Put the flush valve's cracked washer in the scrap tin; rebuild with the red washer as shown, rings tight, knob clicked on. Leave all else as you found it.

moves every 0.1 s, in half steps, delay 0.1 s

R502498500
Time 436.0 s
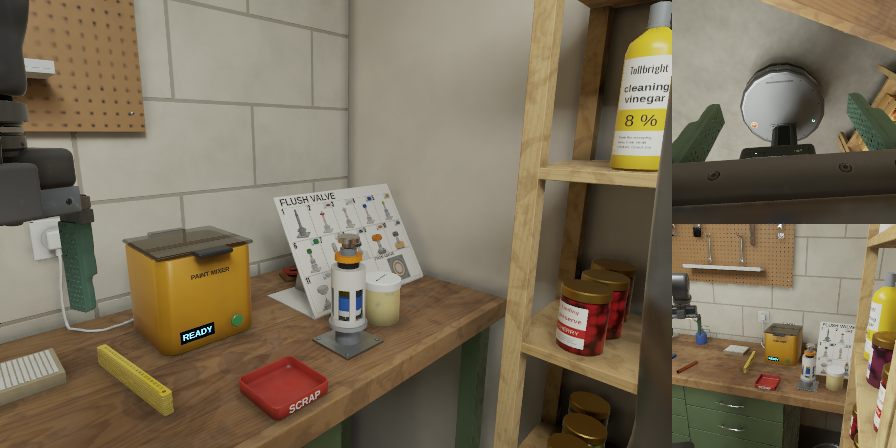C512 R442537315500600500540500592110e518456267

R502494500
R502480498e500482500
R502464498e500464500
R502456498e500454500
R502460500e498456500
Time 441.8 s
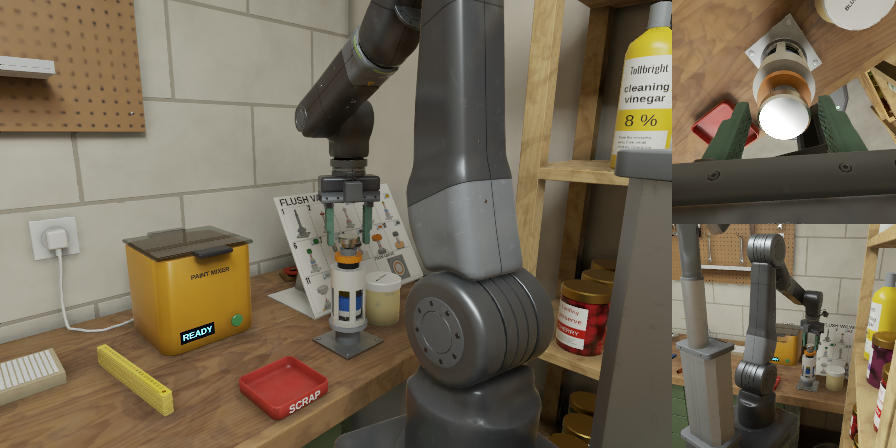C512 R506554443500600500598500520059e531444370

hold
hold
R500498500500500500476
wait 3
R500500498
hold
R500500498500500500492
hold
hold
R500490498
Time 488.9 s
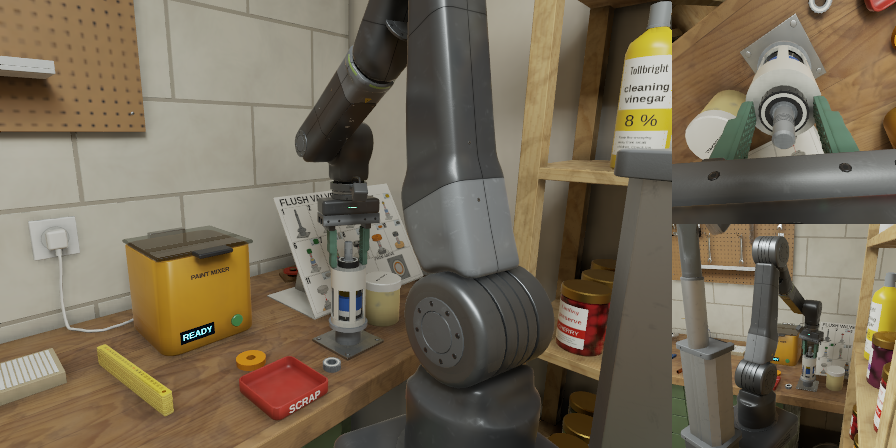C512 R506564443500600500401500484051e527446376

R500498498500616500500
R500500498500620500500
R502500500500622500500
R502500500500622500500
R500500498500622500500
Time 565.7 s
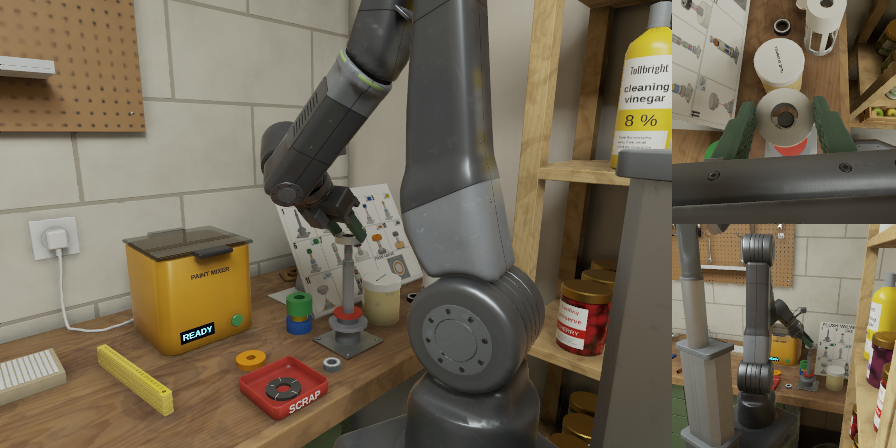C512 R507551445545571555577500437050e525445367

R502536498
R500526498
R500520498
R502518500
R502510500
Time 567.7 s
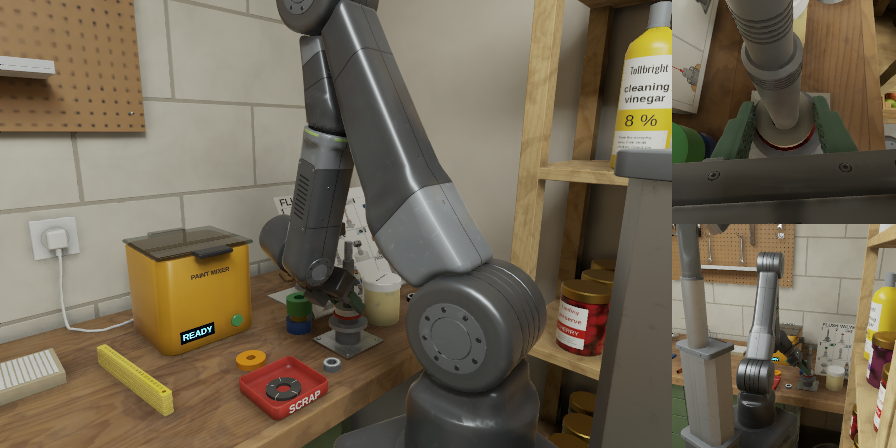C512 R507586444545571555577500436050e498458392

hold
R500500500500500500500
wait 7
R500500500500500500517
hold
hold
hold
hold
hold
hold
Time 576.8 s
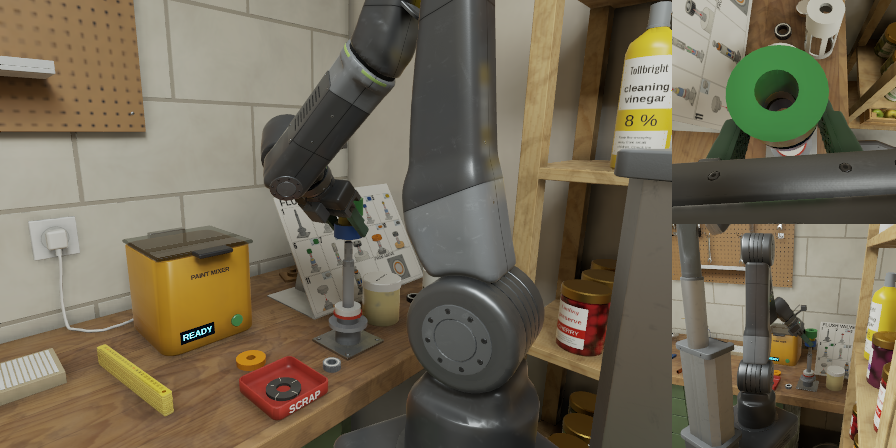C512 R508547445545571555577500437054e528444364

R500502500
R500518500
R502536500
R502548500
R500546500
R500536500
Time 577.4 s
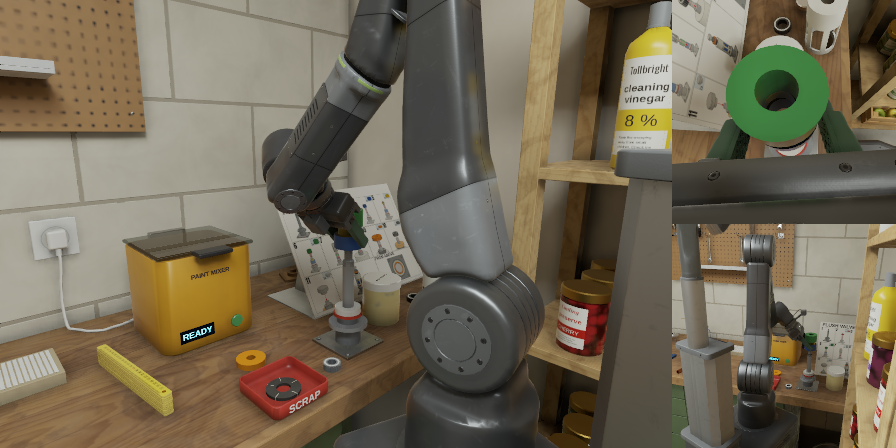C512 R508555445545570555577500437054e521446370

R502524500
R502520498
R502518498
R500514502
hold
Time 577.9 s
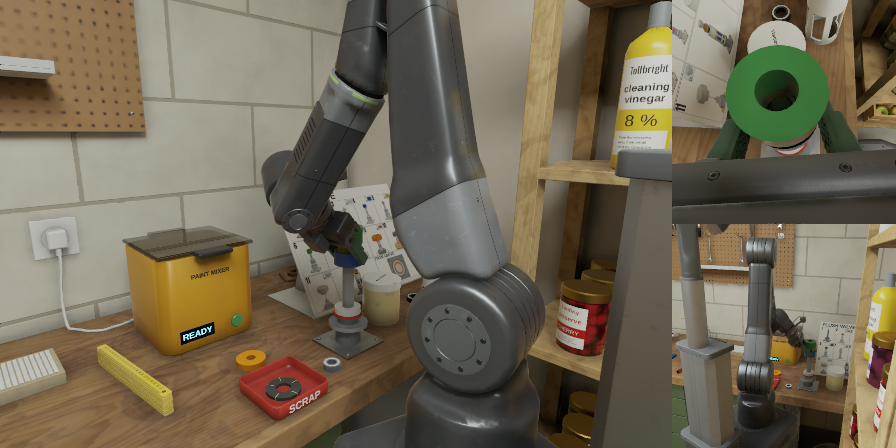C512 R508562445545571555577500437054e517447373

hold
hold
R502510500
R502524500
R500532500
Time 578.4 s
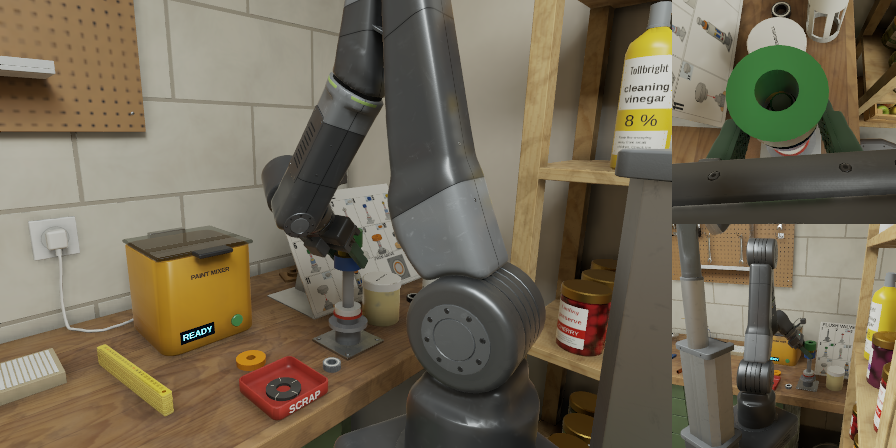C512 R508563445545571555577500437054e516447374

R500532500
R502534500
R502536500
R500546500
R500552500498500500500
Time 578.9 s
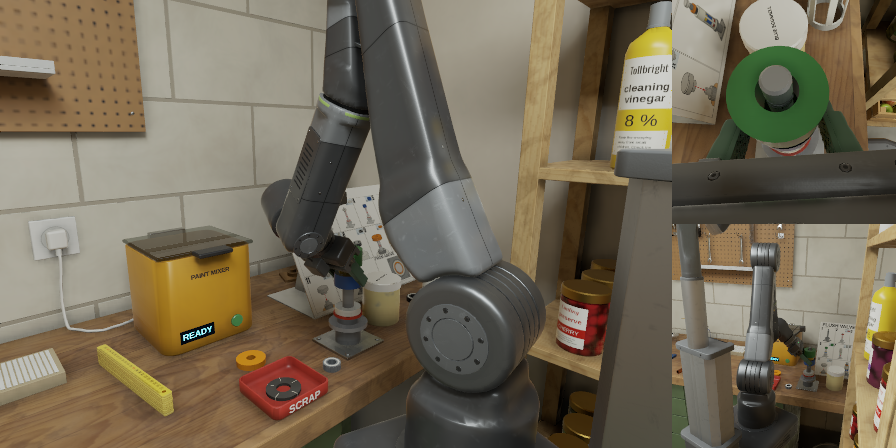C512 R508574445545570555577500437054e507452383

R500546500
R502532498
R500522498
R502516500
R502508500
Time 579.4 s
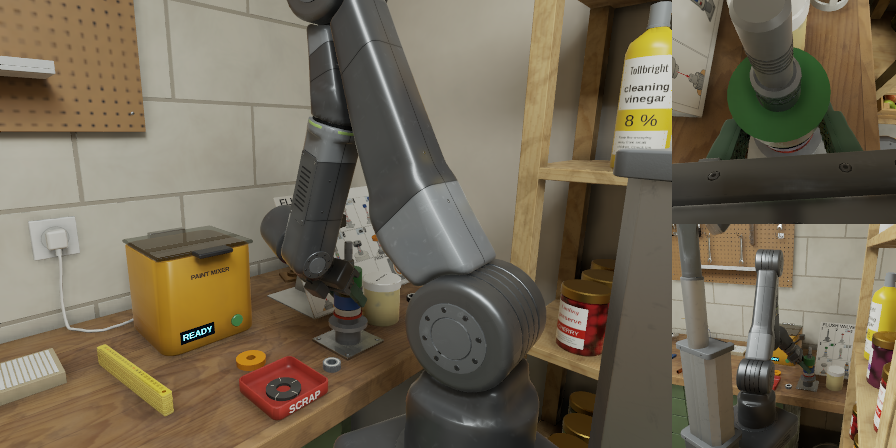C512 R508583445545571555577500437054e501456390

hold
hold
R502500500
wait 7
R502500500500500500517
hold
hold
hold
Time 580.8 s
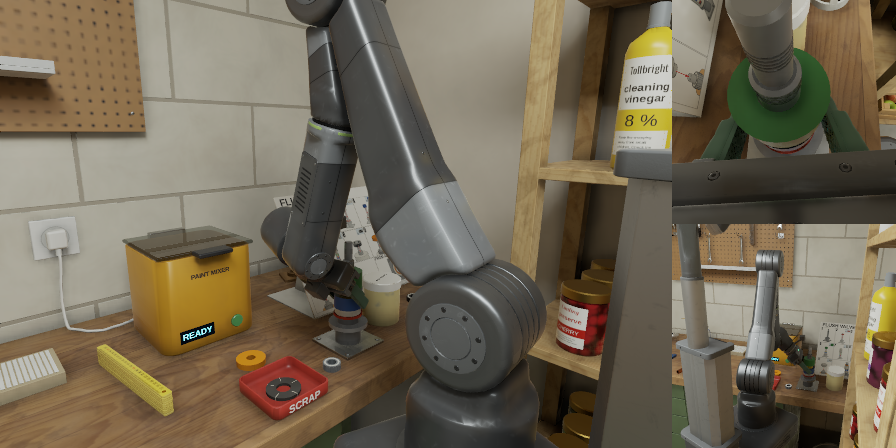C512 R508583445545571555577500437070e501456390

hold
hold
R488480484500500500513
R476458469
R475434467498500502500
R485418476493500507500
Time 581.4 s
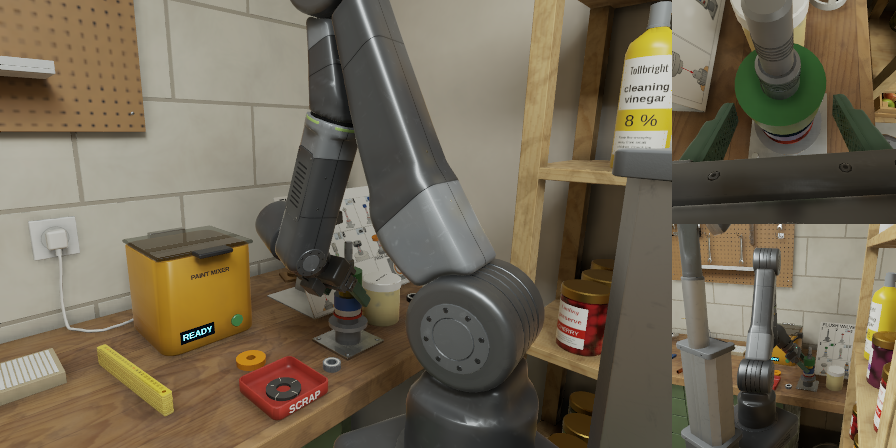C512 R504577441545571555578500437084e505452380

R505406493482500515500
R523402509473498522500
R541416523467494525500
R555434533467490525500
R564454542467486523500
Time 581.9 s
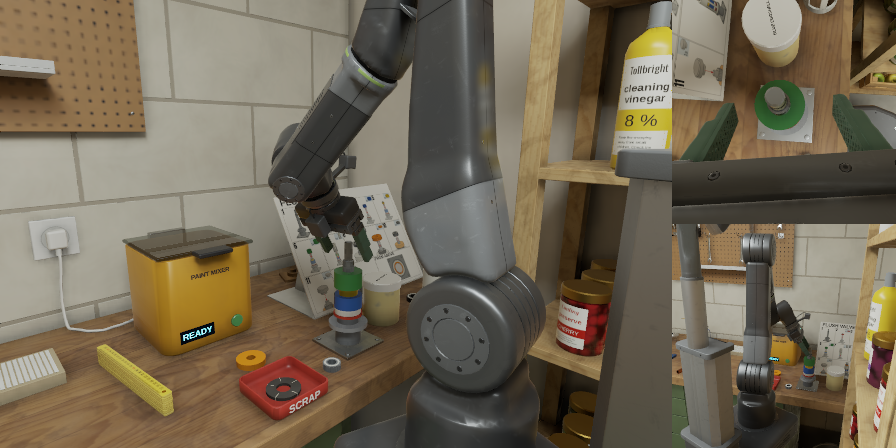C512 R508556441532586541579500438084e529444364

R571468547468484520500
R578478552472478516500
R584486555474472514500
R595498560473466512500
R602508565475458507500
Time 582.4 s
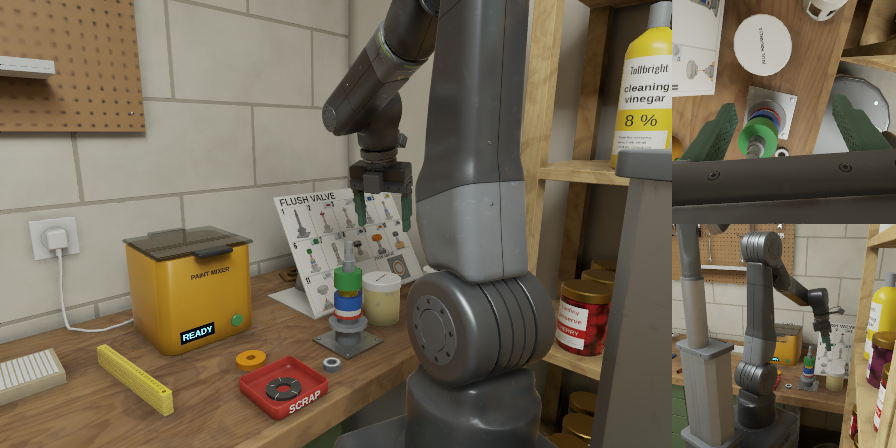C512 R529547455507598517590501457084e536444368

R604522569478446503500
R602536565482434500500
R590562556486426500500
R570582543492426499500
R542584525495446497500
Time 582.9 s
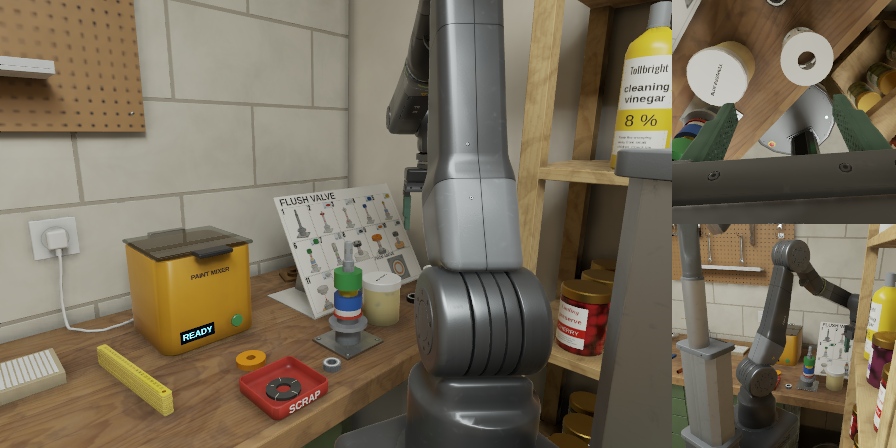C512 R553554471499600502600501505084e539449391

R517568508499468496500
R504540499502486498500
hold
hold
hold
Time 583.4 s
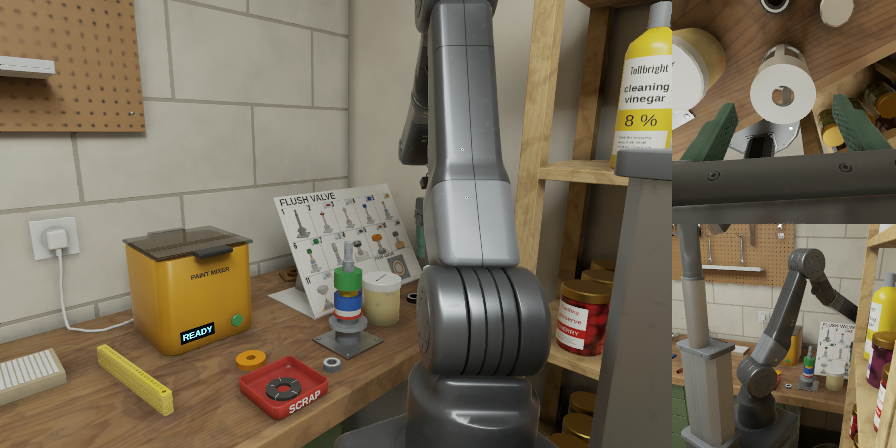C512 R559569475500600500595500532084e541454403

hold
hold
R499498496
R497498494
hold
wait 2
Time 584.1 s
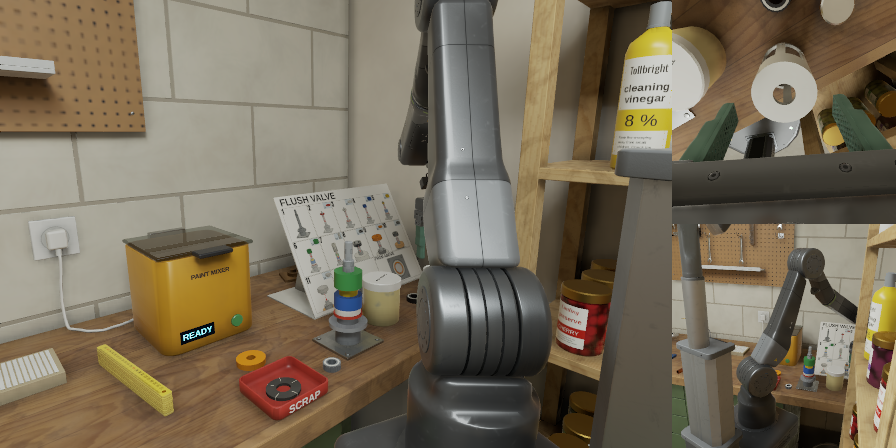C512 R558569474500600500595500532084e541454402

R500520498
R500540498
R499550496
R497548496
R497540496
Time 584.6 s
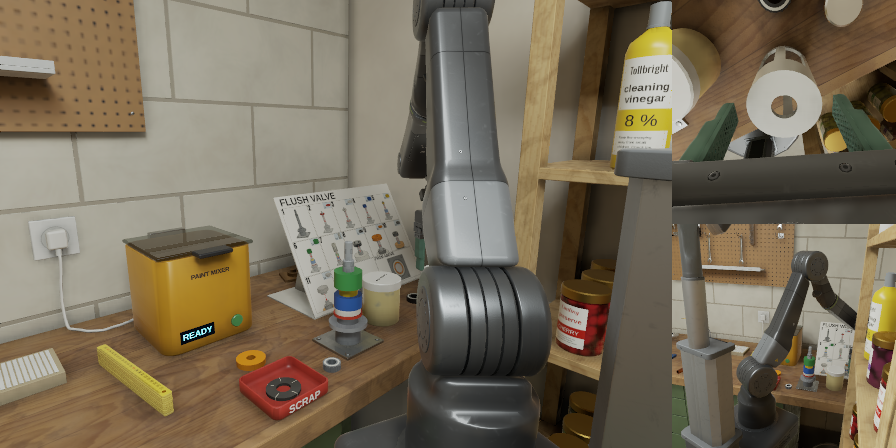C512 R558577474500600500595500532084e541456407

R500528498
R500514498
hold
hold
hold
R499498496500500500476
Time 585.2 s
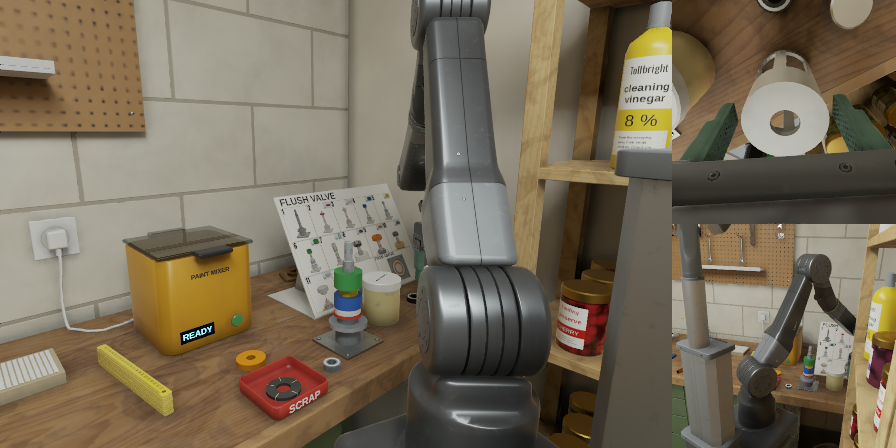C512 R558582474500600500595500532084e541458411

hold
hold
hold
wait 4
R500480498500500500490
R497456496500498500500
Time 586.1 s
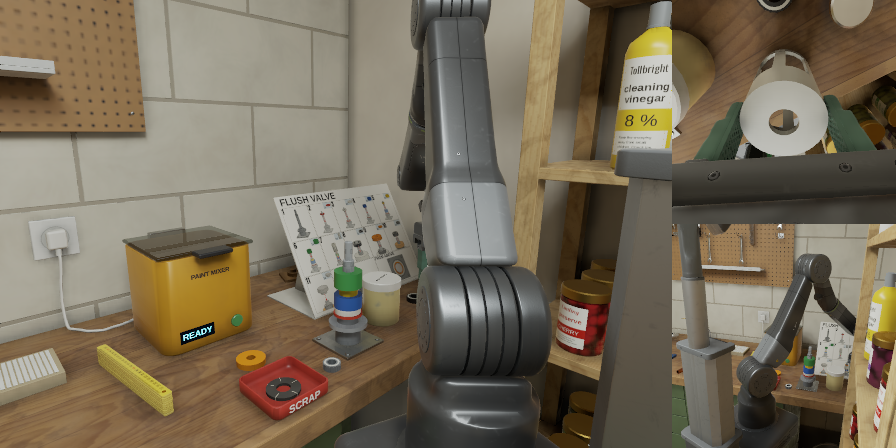C512 R558581474500600500595500532068e541458410

R489422491500494500500
R478394485500490500500
R460380473500486500500
R445382465500478500500
R430388457500472500500
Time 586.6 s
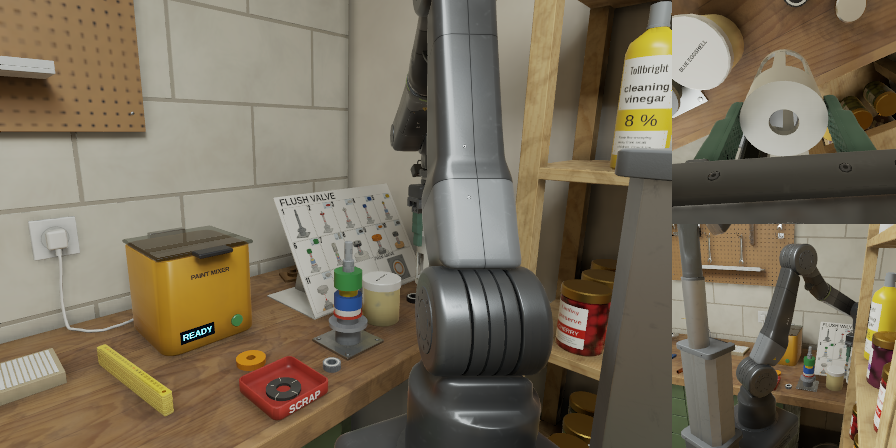C512 R550555469500600500590500543068e538449390

R421396452500468500500
R412406447498466500500
R408414444498462500500
R401424441498460500500
R397434437500458502500
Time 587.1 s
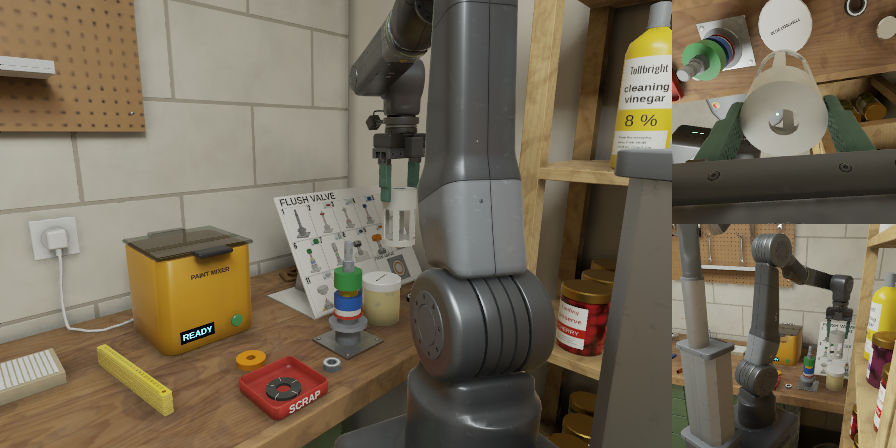C512 R527530456501600500572499569068e536444368

R395452438500458502500
R403472440498460500500
R432500457498472500500
R463522477498484502500
R485522492
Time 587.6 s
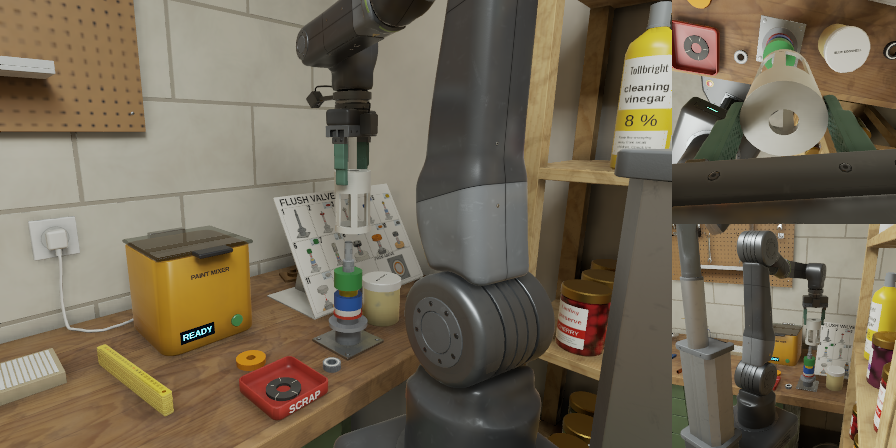C512 R507525443501600500550499587068e537443359

hold
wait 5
R502500500
hold
hold
hold
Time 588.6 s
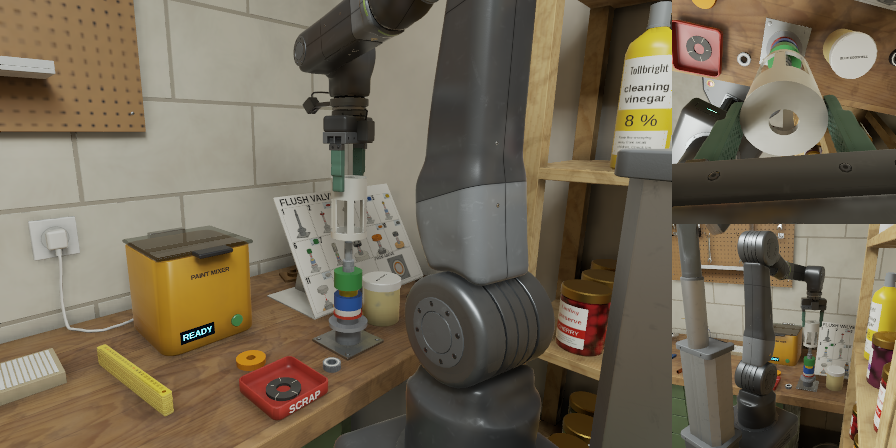C512 R506527443500600500549500587068e537443360

R500518500
R500540498
R500558498
R500562500
R502554500
R502540498
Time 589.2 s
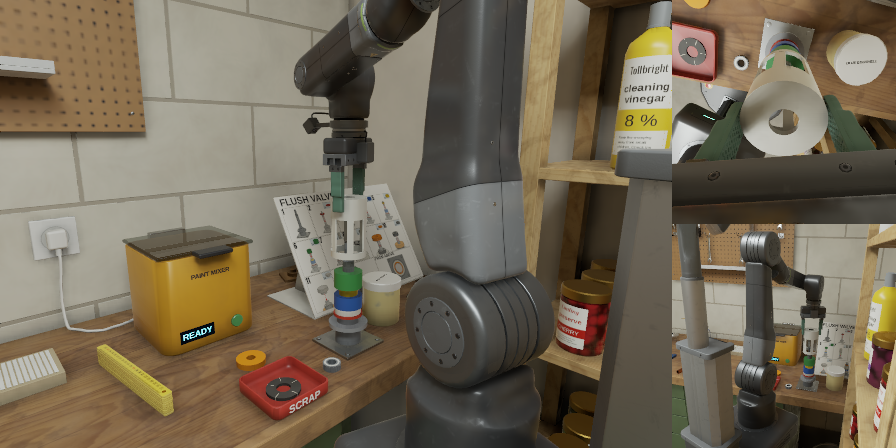C512 R506538443500600500549500587068e535443363

R500530498
R500526498
R500516500
hold
hold
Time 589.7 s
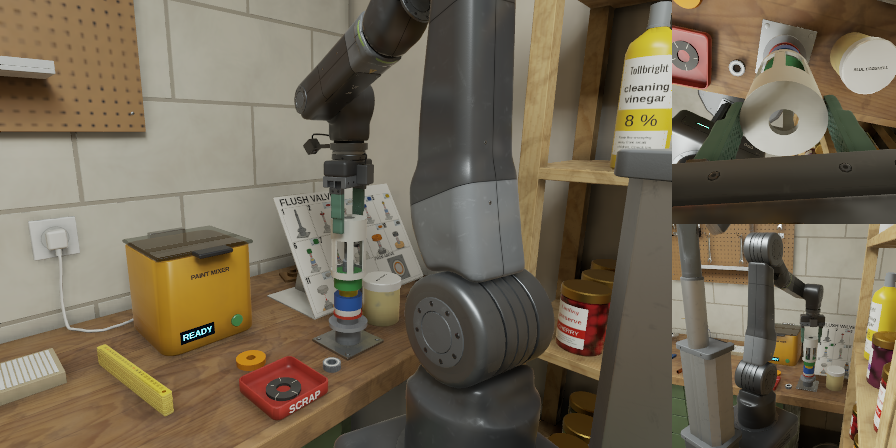C512 R506546443500600500549500587068e533444366

R502498498
hold
hold
R500516500
R500536500
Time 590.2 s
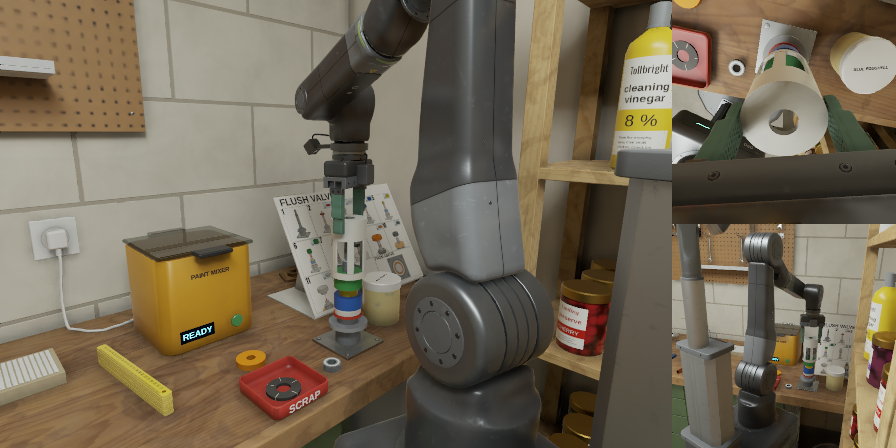C512 R506547443500600500549500587068e533444367

R500554500
R500560500
R500558498
R502550498
R502538498
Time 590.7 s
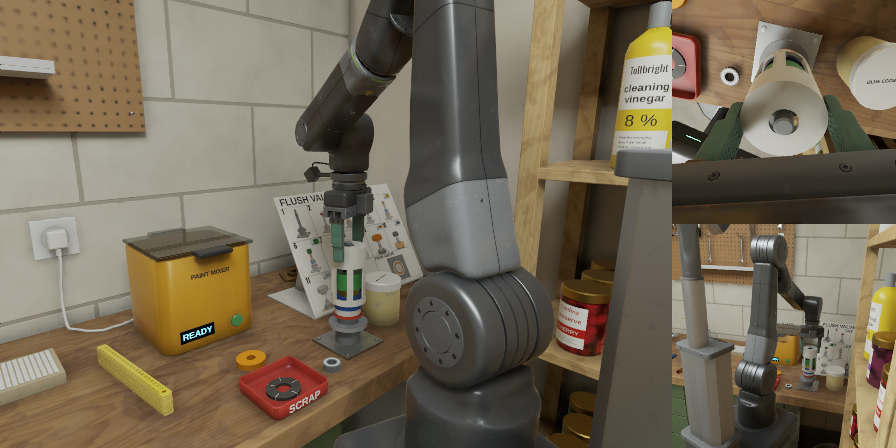C512 R506562443500600500549500587068e528445374

R502528498
R500524498
R500522500
R500520500
R500516500
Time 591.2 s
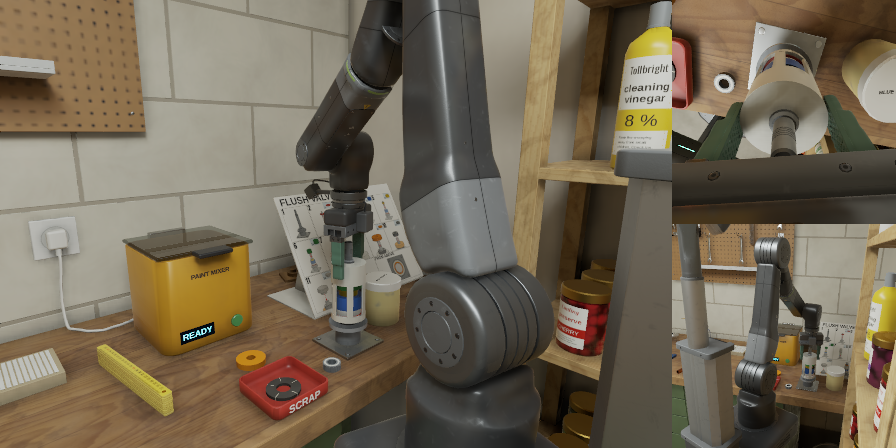C512 R506569443500600500549500587068e526446378

R502510498
hold
hold
hold
R500500500
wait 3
R502500498500500500516
hold
hold
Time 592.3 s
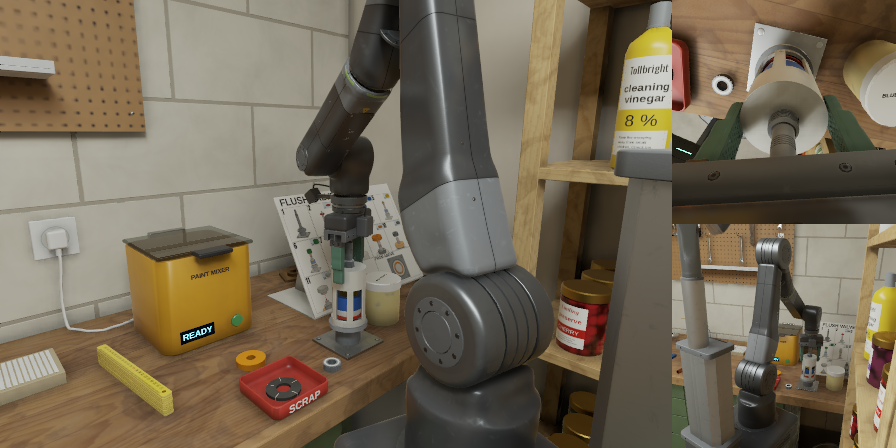C512 R506570443500600500549500587068e525447380

hold
hold
R500498500
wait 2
R500472498500500500473
R502442500
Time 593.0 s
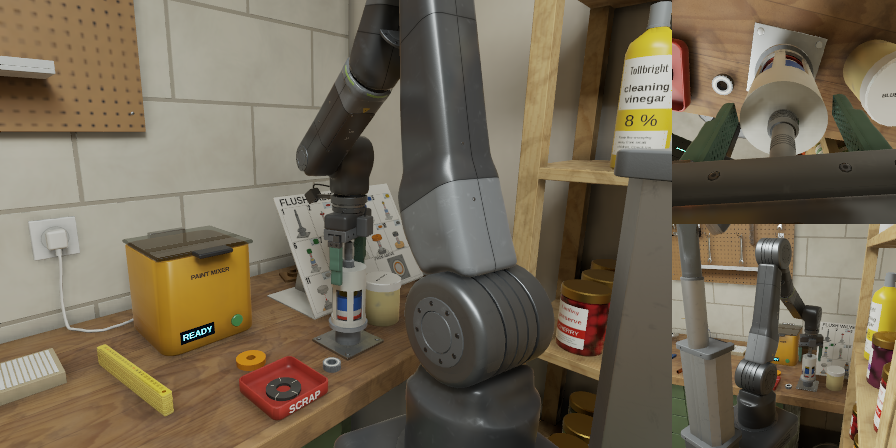C512 R506570443500600500549500587084e525447380

R509412509502496500500
R522400525500492500500
R543414551500484500500
R563444578500478500500
R577482594500474498500
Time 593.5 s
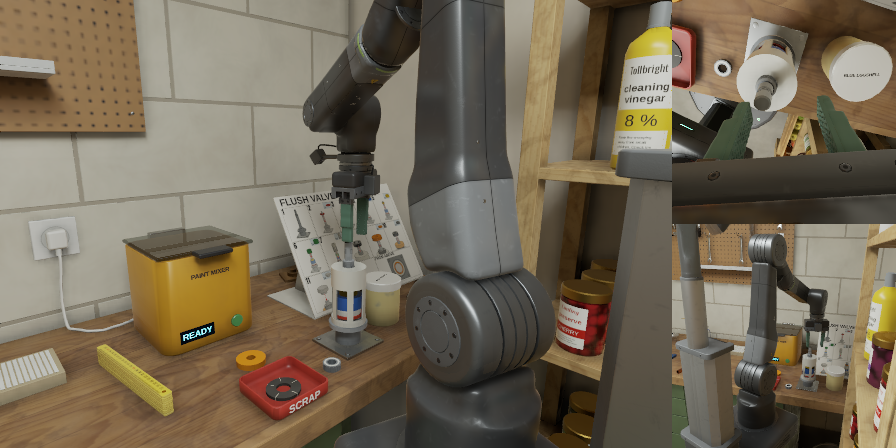C512 R511549449500600500543500590057e532445371

R582514600500472498500
R580540598500470498500
R577556592500472500500
R572570587500474500500
R568580582502476500500
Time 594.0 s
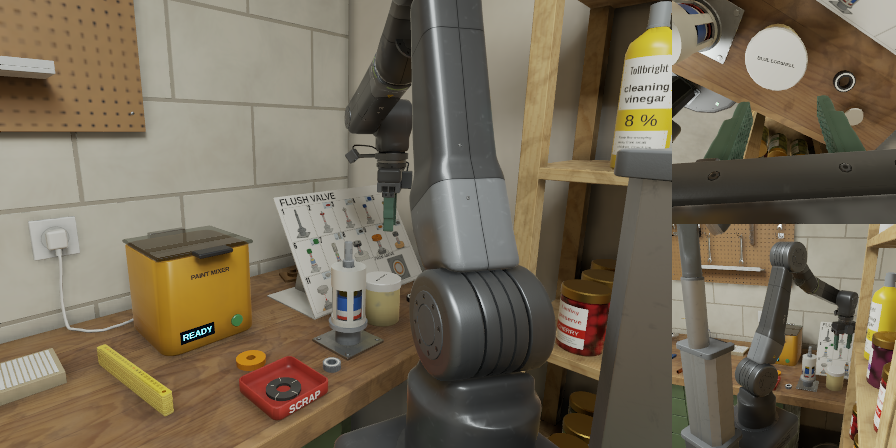C512 R532554474500600499519501598057e532450393

R560592573502478498500
R555602565502480498500
R543612553502484500500
R534614540502488500500
R521598521502492500500
